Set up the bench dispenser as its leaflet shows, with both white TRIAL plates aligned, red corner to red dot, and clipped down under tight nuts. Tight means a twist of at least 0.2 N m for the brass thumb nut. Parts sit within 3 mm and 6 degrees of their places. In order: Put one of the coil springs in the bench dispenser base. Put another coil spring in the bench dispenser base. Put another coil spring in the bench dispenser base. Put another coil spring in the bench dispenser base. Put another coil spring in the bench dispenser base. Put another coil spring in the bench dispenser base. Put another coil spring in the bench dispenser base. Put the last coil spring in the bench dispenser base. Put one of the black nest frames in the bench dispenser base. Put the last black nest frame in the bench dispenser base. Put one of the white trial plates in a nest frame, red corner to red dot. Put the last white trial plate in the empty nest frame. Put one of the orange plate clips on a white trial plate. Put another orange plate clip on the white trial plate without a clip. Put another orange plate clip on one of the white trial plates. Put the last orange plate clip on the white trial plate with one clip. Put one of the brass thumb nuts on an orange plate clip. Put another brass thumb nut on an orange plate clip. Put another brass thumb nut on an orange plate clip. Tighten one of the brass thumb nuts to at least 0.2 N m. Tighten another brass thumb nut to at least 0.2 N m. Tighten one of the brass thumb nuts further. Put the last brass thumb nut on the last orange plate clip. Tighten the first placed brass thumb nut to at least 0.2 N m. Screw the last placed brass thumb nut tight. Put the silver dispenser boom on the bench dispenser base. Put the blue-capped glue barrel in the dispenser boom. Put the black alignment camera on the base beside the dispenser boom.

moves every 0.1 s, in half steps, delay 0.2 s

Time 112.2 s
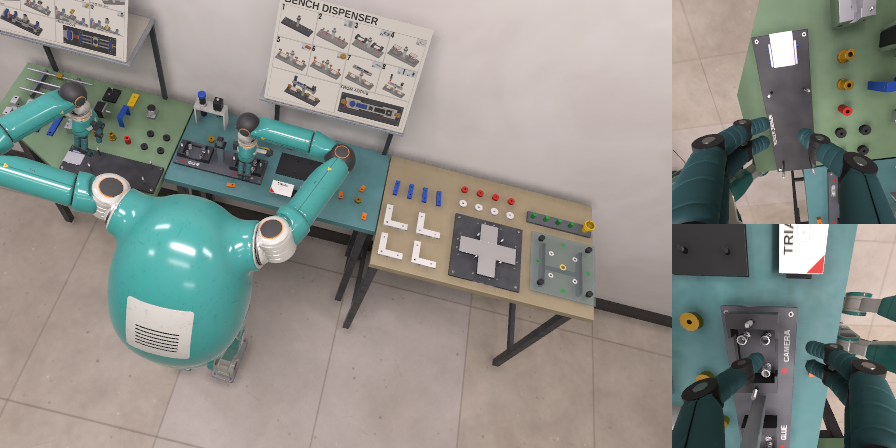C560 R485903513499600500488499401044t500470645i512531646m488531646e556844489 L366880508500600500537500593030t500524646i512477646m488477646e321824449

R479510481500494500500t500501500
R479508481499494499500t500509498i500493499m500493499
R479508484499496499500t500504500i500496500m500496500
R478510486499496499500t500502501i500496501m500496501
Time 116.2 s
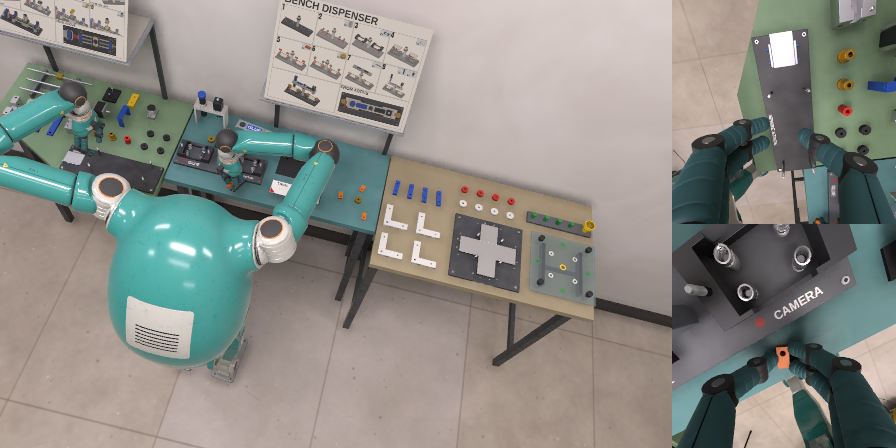C560 R472912504502600499581498441010t500485646i512512647m488513647e545848495 L366880508500600500537500593030t500524646i512477646m488477646e321824449

R500500500500498500500
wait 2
Rt500502499i500498499m500499499
Rt500501500i500499500m500499500
Rt500498500i500502500m500502500
Rt500497500i500503500m500503500
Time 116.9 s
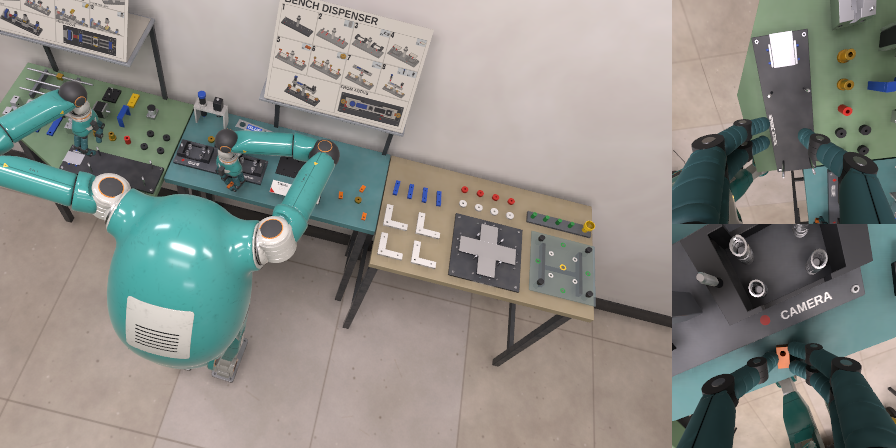C560 R472913504502600500585498447010t500485646i512512647m488513647e545849495 L366880508500600500537500593030t500524646i512477646m488477646e321824449

Rt500496500i500504500m500504500
Rt500495500i500506500m500505500
hold
Rt500497500
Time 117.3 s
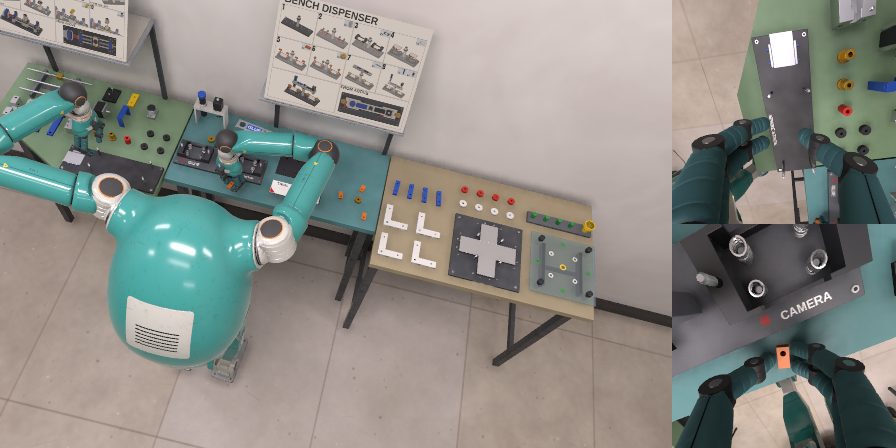C560 R472913504502600500585498447017t500482646i512516647m488516647e545848495 L366880508500600500537500593030t500524646i512477646m488477646e321824449

Rt500498500
hold
R500494500
R500482500
R500474500t500501500
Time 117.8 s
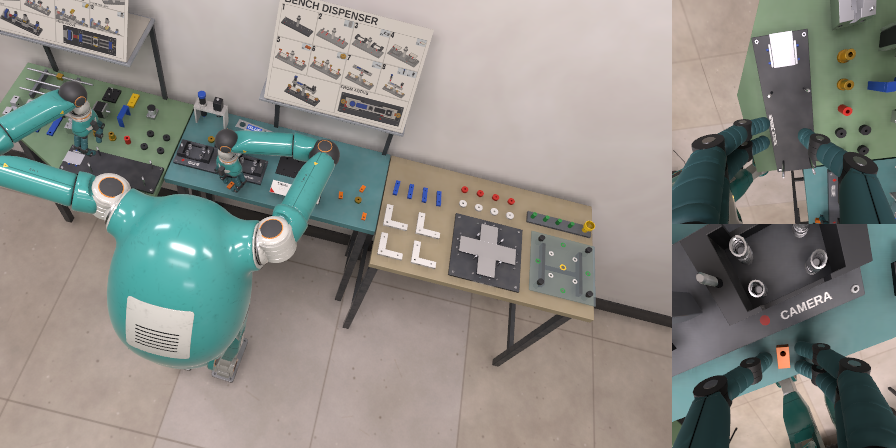C560 R472913504502600499585498447024t500478646i512520647m488519647e545849495 L366880508500600500537500593030t500524646i512477646m488477646e321824449

R500472500
R500480500
hold
hold
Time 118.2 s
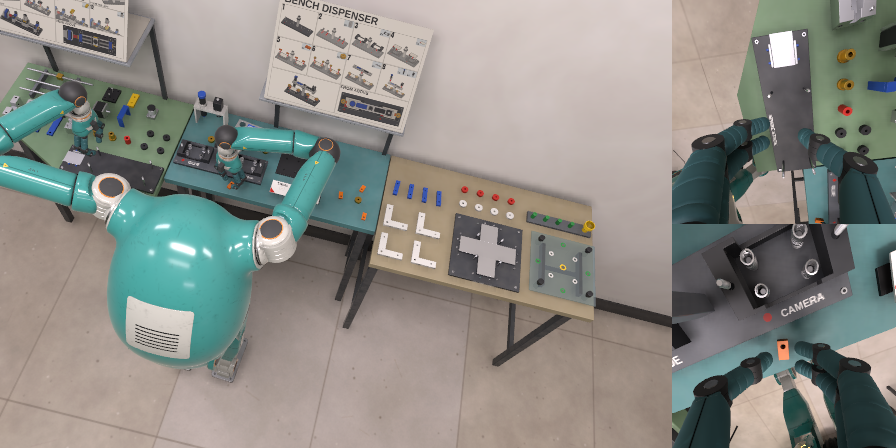C560 R472907504502600500585498447023t500479646i512520647m488519647e545846495 L366880508500600500537500593030t500524646i512477646m488477646e321824449

hold
R500500500
Rm500501500
Rt500492502i500508502m500508502
Rt500478505i500525505m500525505
Rt500457503i500538503m500543503
Rt500457499i500545498m500545498
Rt500466495i500533495m500532495
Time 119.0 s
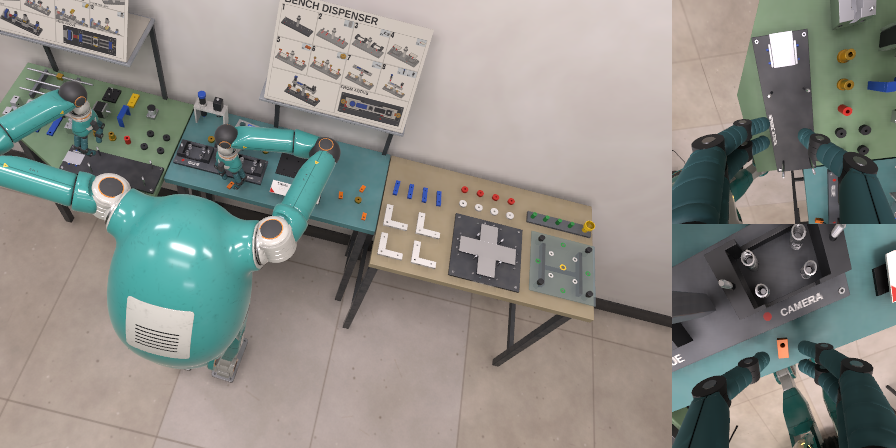C560 R472907504502600499585498447040t500471648i512528650m488528649e545845495 L366880508500600500537500593030t500524646i512477646m488477646e321824449

Rt500483495
hold
Rm500502499
R503500500
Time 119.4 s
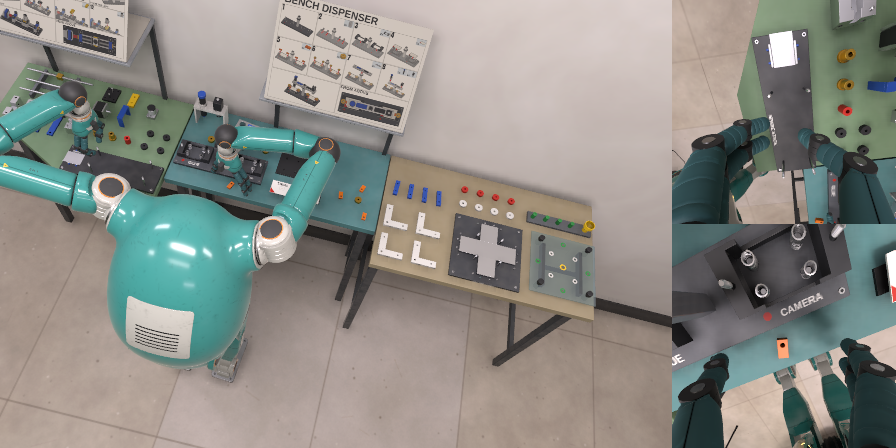C560 R472907504502600500585498447126t500427647i512572648m488572648e545845495 L366880508500600500537500593030t500524646i512477646m488477646e321824449

R511494499500508500500
R521490497500518500500t500501500i500499500
R527490497500520500500t500505502i500497501m500497501
R528490495500520500500t500504500i500497500m500497500
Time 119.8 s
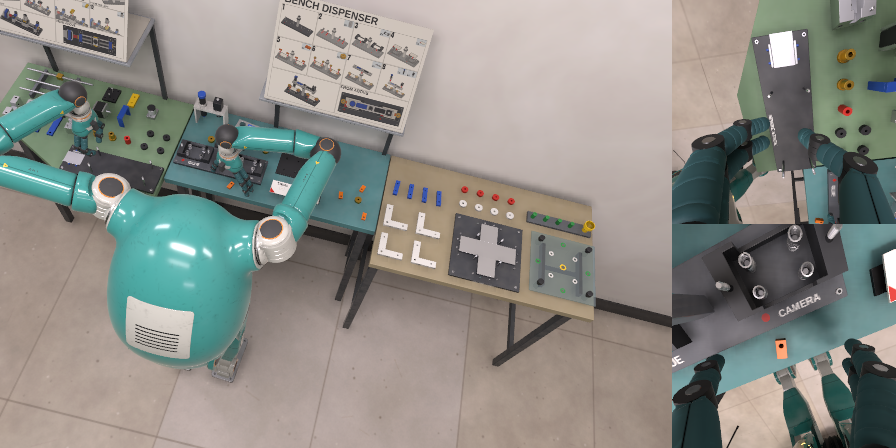C560 R473906504502600499584498445126t500424645i512574647m488574647e546845495 L366880508500600500537500593030t500524646i512477646m488477646e321824449

R525490496500520500500t500505502i500497501m500496501
R522492496500518500500t500513504i500490503m500490503
R524492497500518500500t500503499i500497499m500497499
R524492497500518500500t500499497e520486486
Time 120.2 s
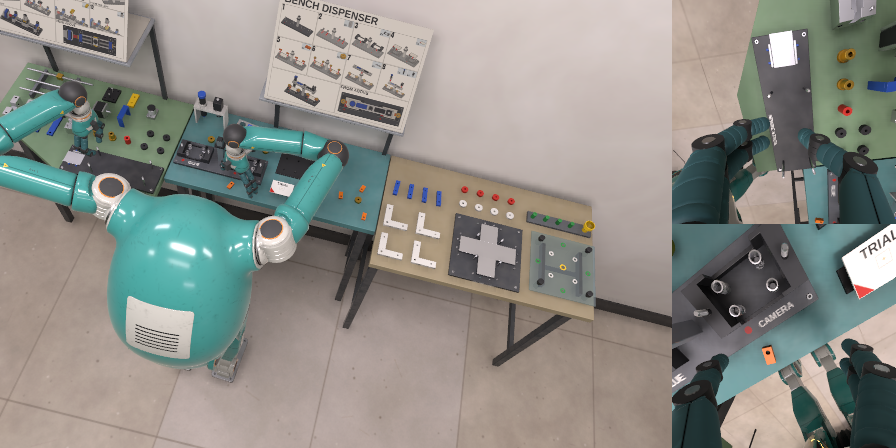C560 R479904503502600499574499433124t500429646i512570648m488571647e551843492 L366880508500600500537500593030t500524646i512477646m488477646e321824449

R523494499500518500500t500496497i500502498m500501498
R523494499500518500500t500501499i500498499m500498499
R524494500500518500500t500504500m500496500
R524496500500520500500t500505500i500496500m500496500
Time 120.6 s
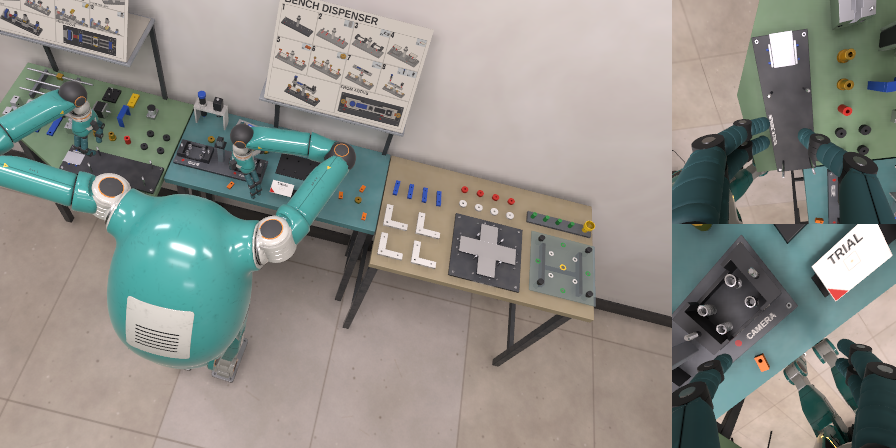C560 R484902503501600500564499423117t500432646i512567647m488566647e556841489 L366880508500600500537500593030t500524646i512477646m488477646e321823449

R524496500500520500500i500496500m500496500
R524496500500518500500t500502500i500496500m500496500
R524498500499518499500t500502500i500496500m500496500
R524500500499520499500t500506500i500496500m500496500
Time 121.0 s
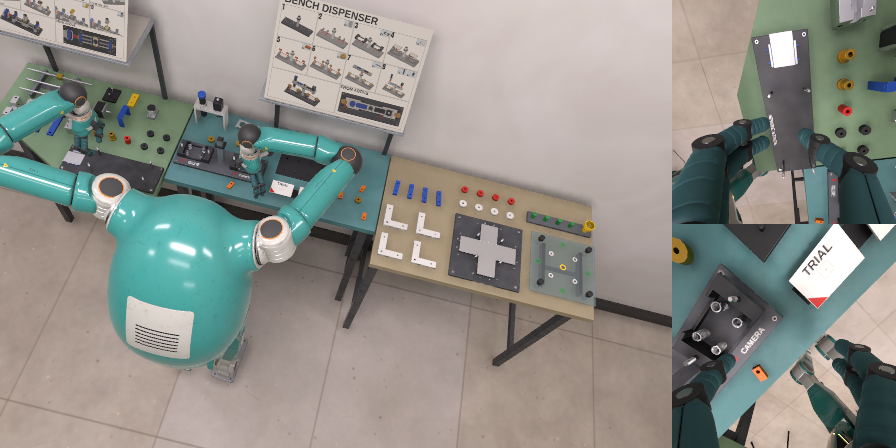C560 R489901502501600500552499414108t500437646i512562647m488562647e561840485 L366880508500600500537500593030t500524646i512477646m488477646e321824449

R523500501500520500500t500503500i500496500m500496500
R523500501500518500500t500506500i500496500m500496500
R524500500500518500500i500496500m500496500
R524500500500520500500t500506500i500496500m500496500
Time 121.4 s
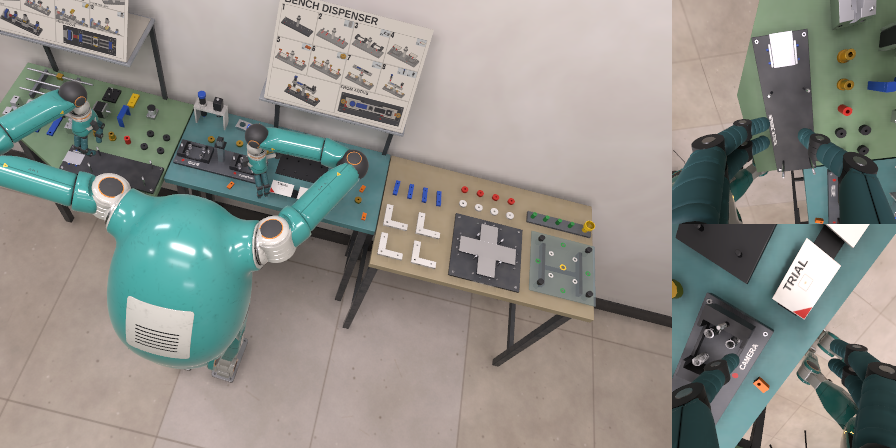C560 R494901502501600499539499408098t500442646i512558647m488557647e565840481 L366880508500600500537500593030t500524646i512477646m488477646e321824449

R524502500500520500500t500507500i500496500m500496500
R523504499500518500500t500505500i500496500m500496500
R524506500500518500500t500506500i500496500m500496500
R523506501500520500500t500503500i500492500m500496500
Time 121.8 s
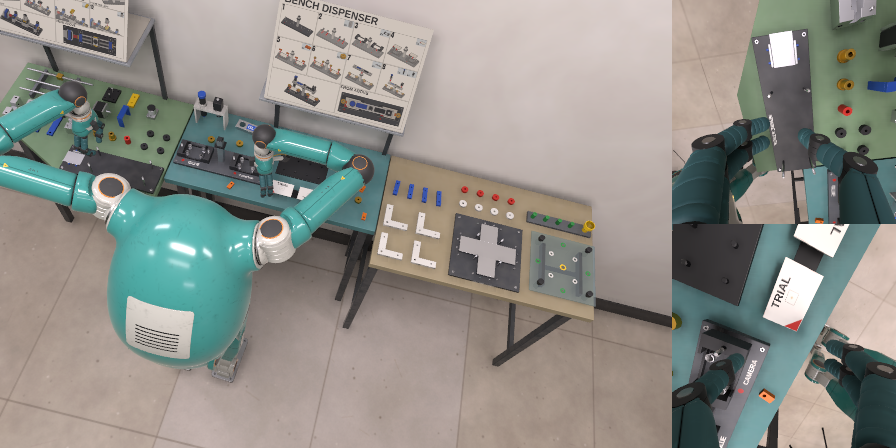C560 R500901502500600499525499403088t500448646i512553647m488553647e570840477 L366880508500600500537500593030t500524646i512477646m488477646e321824449

R523506501500520500500t500506497i500496500m500496500
R524508500500520500500t500507494i500495499m500494499
R524508500500520500500i500495497
R524508500500518500500t500502498i500495496m500495497
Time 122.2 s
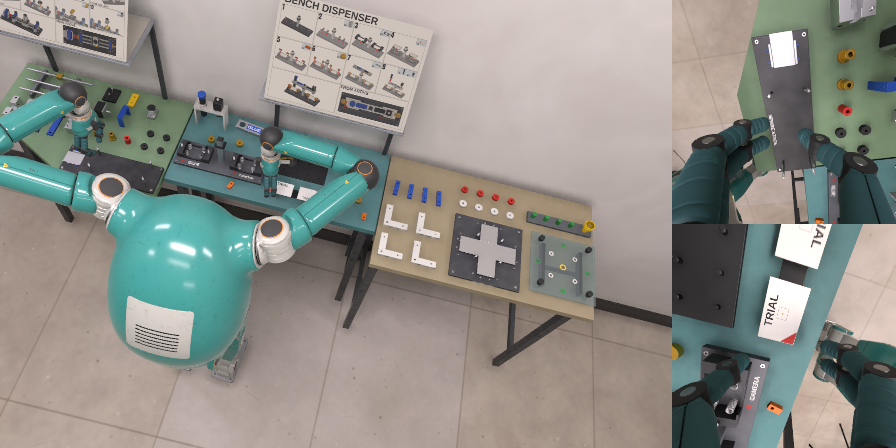C560 R506903502500600499508499400075t500455645i512546647m488547647e574840472 L366880508500600500537500593030t500524646i512477646m488477646e321824449

R523508501500518500500t500503495i500495493m500494493
R524510500500520500500i500495493
R524510500499520499500t500503497i500497497m500497496
R521508500499518499500t500505501i500496501m500497501e510492485
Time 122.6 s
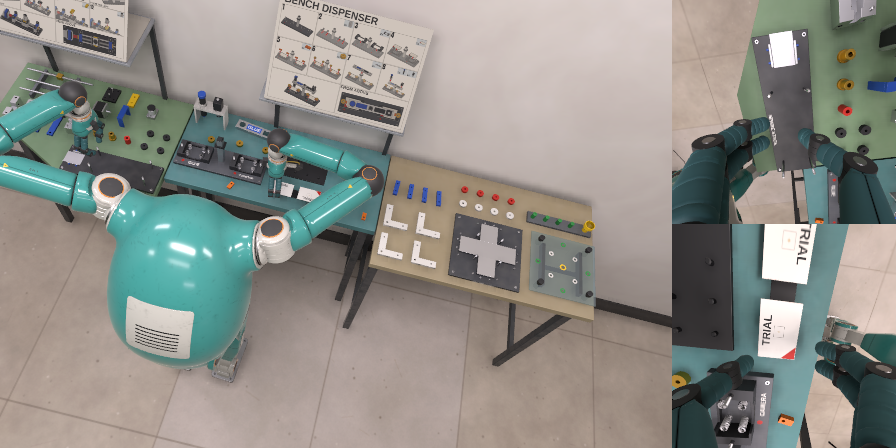C560 R510904502500600499495499400064t500460640i512540642m488541643e577840469 L366880508500600500537500593030t500524646i512477646m488477646e321824449

R516504500500512500500t500499501i500500499m500499498
R508502499500506500500t500500502i500499499m500498499
R504502501t500504501i500495498m500495498
R501502501500502500500t500498500i500501499m500501499
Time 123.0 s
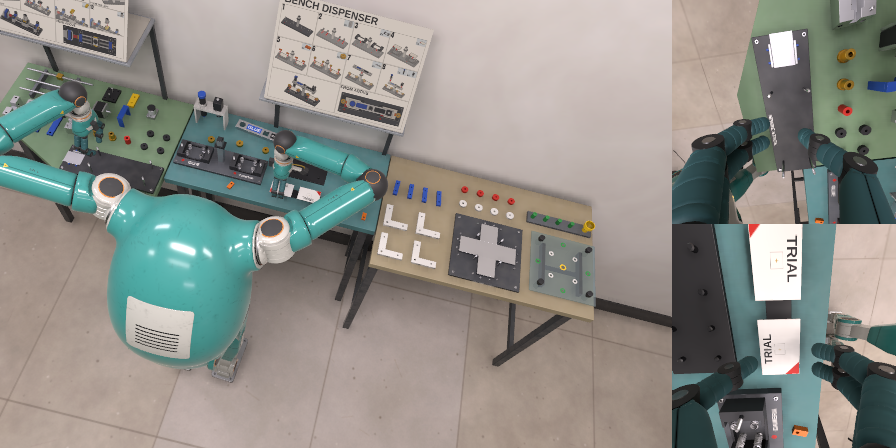C560 R515906502500600498482498402056t500463638i512536639m488536639e579840465 L366880508500600500537500593030t500524646i512477646m488477646e321824449

Rt500500499i500500499m500500499
Rt500497497i500503499m500503499
hold
hold
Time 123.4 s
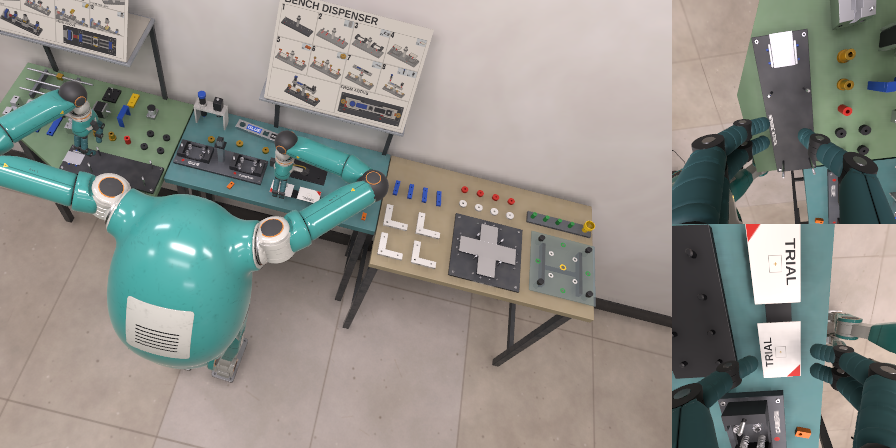C560 R515906502500600498481498402055t500463638i512535638m488535638e579840465 L366880508500600500537500593030t500524646i512477646m488477646e321824449

Rt500499500i500501500
hold
hold
R501508501
R503516503500502500500
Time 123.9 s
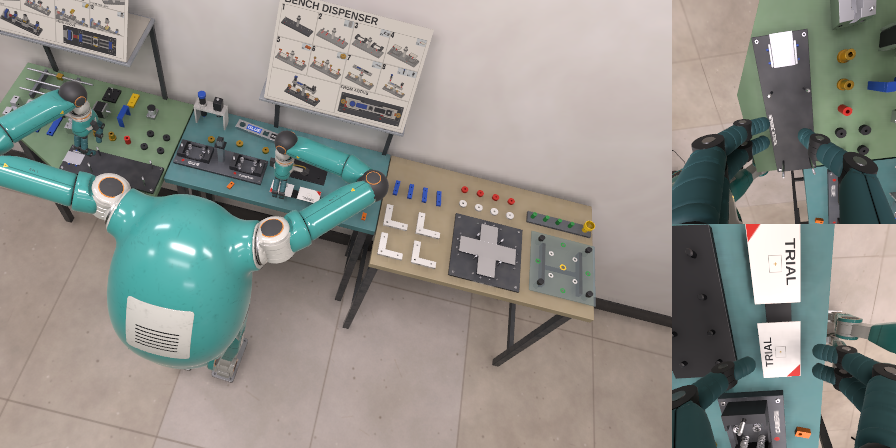C560 R515906502500600498481498402058t500462636i512537637m488537637e579840465 L366880508500600500537500593030t500524646i512477646m488477646e321824449

R500524503
R500528503
R500524500
R500516500t500502497i500496494m500496494
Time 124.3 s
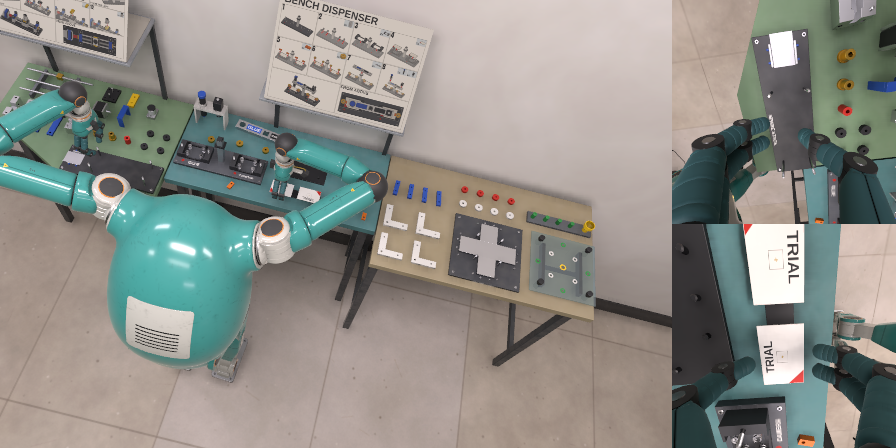C560 R516910503500600498480498402058t500462636i512537637m488537637e579841466 L366880508500600500537500593030t500524646i512477646m488477646e321824449

R500508500501500501500t500505493i500495493m500495493
Ri500495495m500495495
Rt500503496i500495498m500495498
Ri500495500m500495499
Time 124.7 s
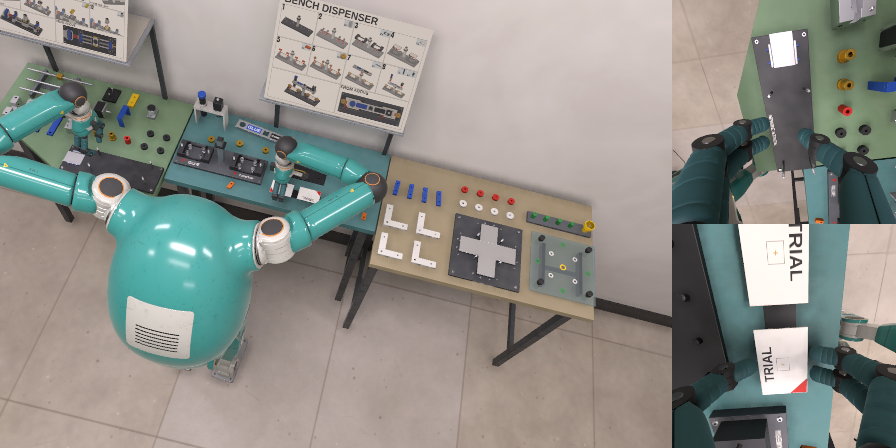C560 R516913503499600499480499402050t500465632i512532631m488533632e579843466 L366880508500600500537500593030t500524646i512477646m488477646e321824449

Rt500501500i500495500
Rt500502500i500495500m500495500
Rt500499502i500500499m500495500
Rt500500501i500499500m500499500
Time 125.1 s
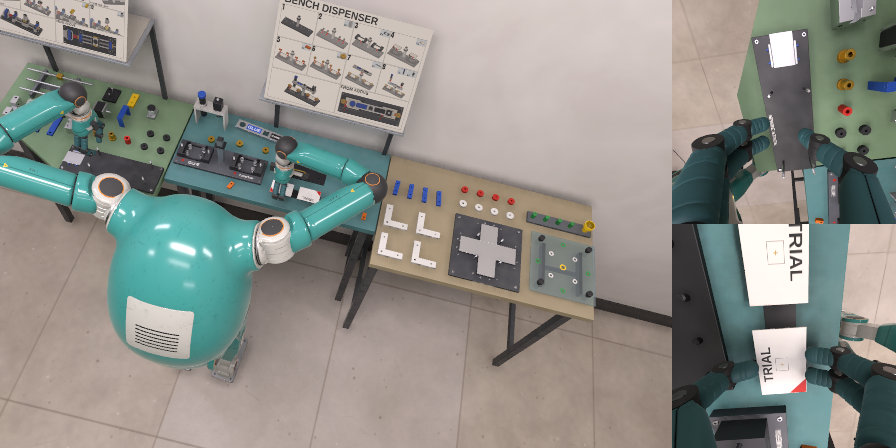C560 R516913503499600499480499402044t500467629i512528631m488528631e580843466 L366880508500600500537500593030t500524646i512477646m488477646e321824449

Rt500503500i500498499m500499499
R500500500t500504499
R500492500i500497499m500498499
R495480503
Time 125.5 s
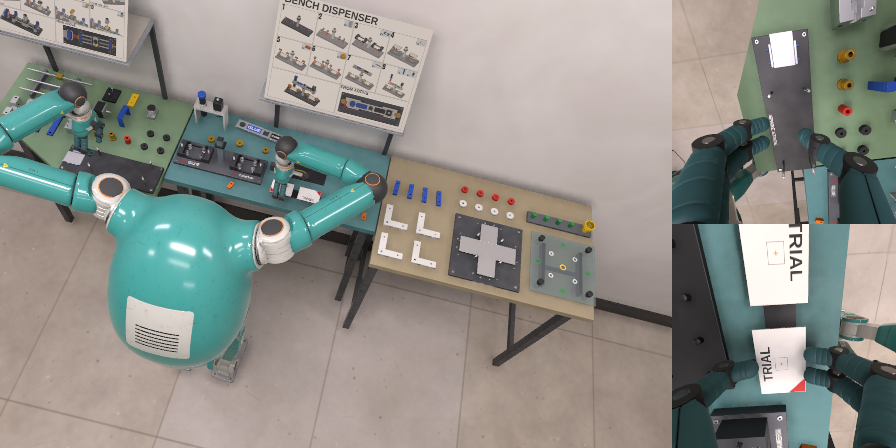C560 R516913503499600499480499402043t500467630i512527630m488527631e580843466 L366880508500600500537500593030t500524646i512477646m488477646e321824449

R475468513500498500500
R454462528500496500500
R431458545500496500500
R416456556500496500500t500503499m500498499
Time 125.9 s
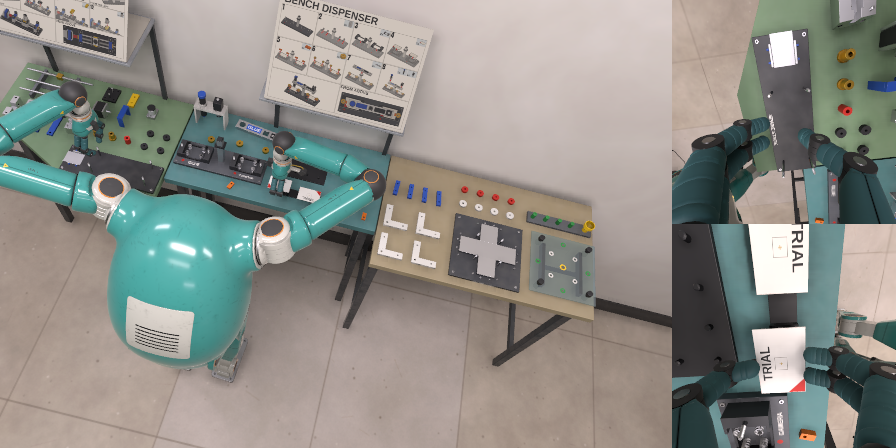C560 R510907506499600499481499402042t500468630i512526630m488526630e576842471 L366880508500600500537500593030t500524646i512477646m488477646e321824449

R412470561t500504499i500496500m500496500e418490574
R420488560t500504500i500498501m500497501
R455500535t500505501i500496501m500496501
R488500511t500505501i500496501m500496501
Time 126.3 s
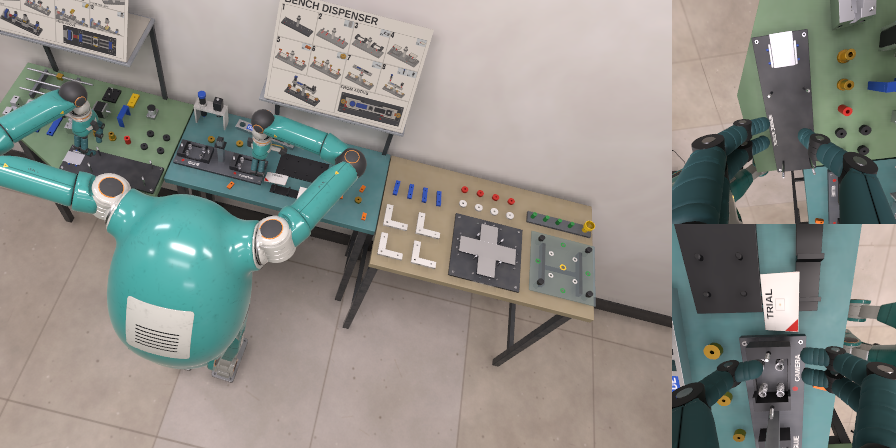C560 R494901518499600499483498401034t500472629i512523630m488524630e563840483 L366880508500600500537500593030t500524646i512477646m488477646e321824449

Rt500504500i500495500m500495500
R501500499t500504500i500495500m500495500
Rt500504500i500495500m500495500
Rt500504500i500495500m500495500
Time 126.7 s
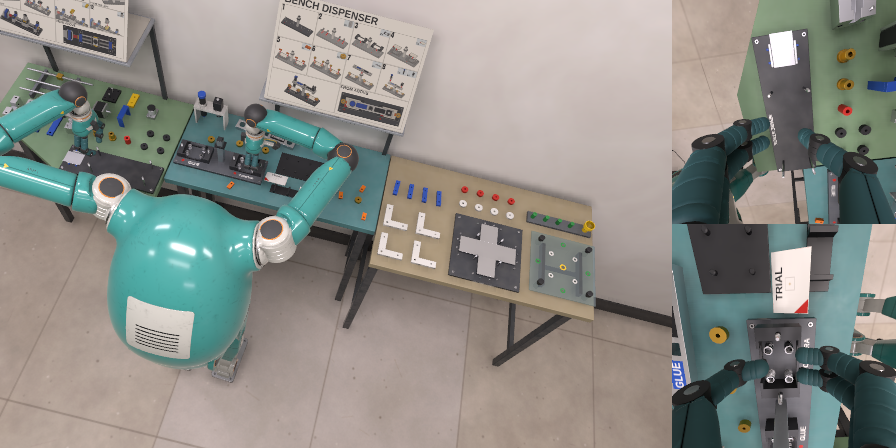C560 R491900521499600499483499401024t500477630i512518631m488519631e558840488 L366880508500600500537500593030t500524646i512477646m488477646e321824449

Rt500504500i500495500m500495500
R500500500t500504500i500495500m500495500
Rt500504500i500495500m500495500
Rt500505500i500495500m500495500
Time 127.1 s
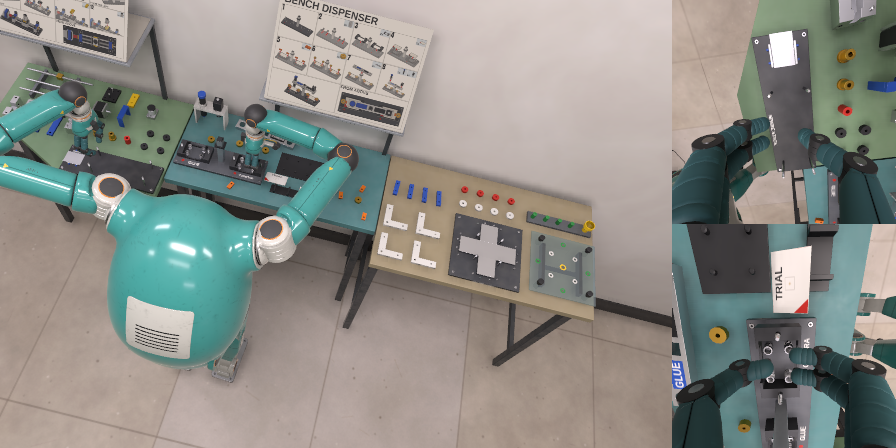C560 R491901521499600499483499401014t500482630i512512631m488513631e558841488 L366880508500600500537500593030t500524646i512477646m488477646e321824449

Rt500505500i500495500m500495500
Rt500505500i500495500m500495500
Rt500500499i500505500m500504500
R508502497t500490500i500515500m500515500
